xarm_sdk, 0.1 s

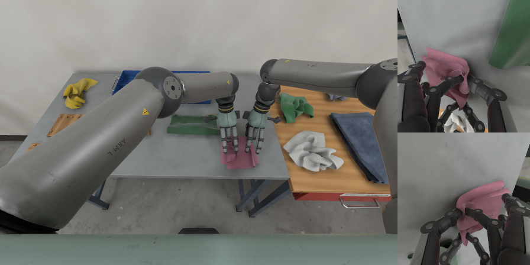R 547 -223 37, -29 15 -94, -96 0 29, 0, tips 0 -11 143, 23 78 145, 0 7 143, -23 77 145. L 549 -133 36, -31 -15 -94, 95 0 -31, 1, tips 0 12 144, 23 -78 145, 0 -7 144, -23 -77 145. Base. Head 0 54. Camera 130 -2 670, 58 0 -82, 0 -100 0
right.set_servo_cartesian([546.7, -223.3, 37.0, 162.7, 8.2, -92.7])
right.set_gripper_position(0)
right.move_thumb(0.0, -10.8, 143.2)
right.move_index(23.0, 78.1, 144.8)
right.move_middle(0.0, 6.7, 143.4)
right.move_ring(-23.0, 77.3, 145.3)
left.set_servo_cartesian([549.3, -133.1, 35.5, -161.6, 8.4, 92.6])
left.set_gripper_position(6)
left.move_thumb(0.0, 11.5, 143.8)
left.move_index(23.0, -78.0, 145.0)
left.move_middle(0.0, -7.0, 144.3)
left.move_ring(-23.0, -77.1, 145.3)
base.move(0.0, 0.0, 0.0)
head.move(0.0, 54.4)

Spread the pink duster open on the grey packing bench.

right.set_servo_cartesian([547.5, -223.4, 37.0, 162.7, 8.2, -92.7])
right.move_thumb(0.0, -1.2, 139.2)
right.move_index(23.0, 80.9, 143.4)
right.move_middle(0.0, -5.6, 137.9)
right.move_ring(-23.0, 81.3, 143.8)
left.set_servo_cartesian([549.9, -132.9, 35.5, -161.9, 8.4, 92.6])
left.set_gripper_position(1)
left.move_thumb(0.0, 1.5, 139.8)
left.move_index(23.0, -80.9, 143.5)
left.move_middle(0.0, 5.5, 138.8)
left.move_ring(-23.0, -81.1, 143.8)
base.move(-0.1, 0.0, 0.0)
head.move(-0.2, 54.4)
